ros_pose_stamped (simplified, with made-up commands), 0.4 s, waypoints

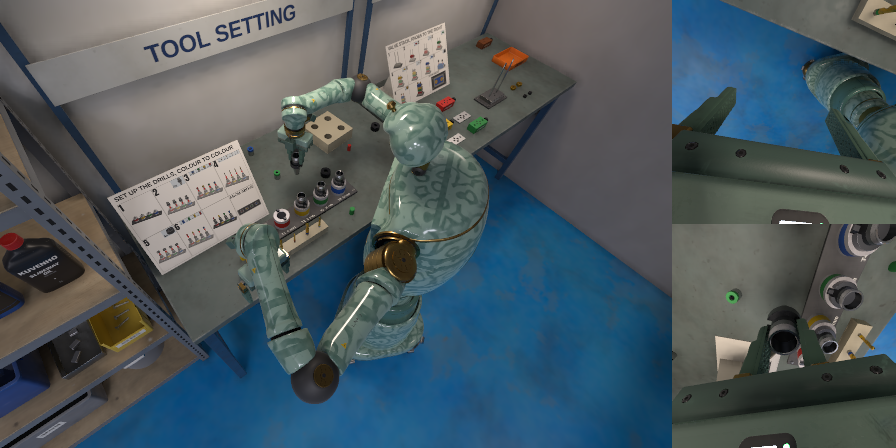R 484 -139 187, 0 0 -100, -100 10 0, 32. L 353 353 242, -1 0 -100, -42 -91 0, 110. Base. Camera 120 653 1069, 13 -54 -83, -94 -33 7
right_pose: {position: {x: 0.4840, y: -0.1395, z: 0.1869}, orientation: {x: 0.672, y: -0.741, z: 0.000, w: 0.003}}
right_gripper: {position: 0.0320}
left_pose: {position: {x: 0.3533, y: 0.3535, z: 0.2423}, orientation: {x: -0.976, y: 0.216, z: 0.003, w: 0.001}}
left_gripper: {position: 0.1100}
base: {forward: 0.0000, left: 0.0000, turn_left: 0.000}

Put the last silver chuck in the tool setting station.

right_pose: {position: {x: 0.4749, y: 0.0203, z: 0.1687}, orientation: {x: 0.664, y: -0.748, z: -0.001, w: 0.001}}
right_gripper: {position: 0.0003}
left_pose: {position: {x: 0.3528, y: 0.3536, z: 0.2423}, orientation: {x: -0.976, y: 0.216, z: 0.003, w: 0.001}}
